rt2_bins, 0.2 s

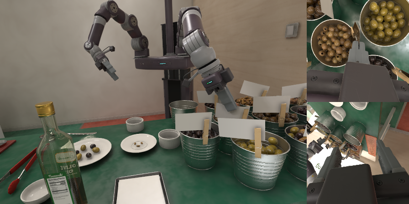R 456 -45 270, -3 73 -68, -61 -55 -57, 72. L 513 570 194, -18 45 -87, 98 6 -17, 0. Camera 1052 690 376, -75 -60 -29, -61 79 -7

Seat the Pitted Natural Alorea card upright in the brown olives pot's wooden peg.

0 128 128 128 128 128 128 58 128 128 129 128 128 128 255
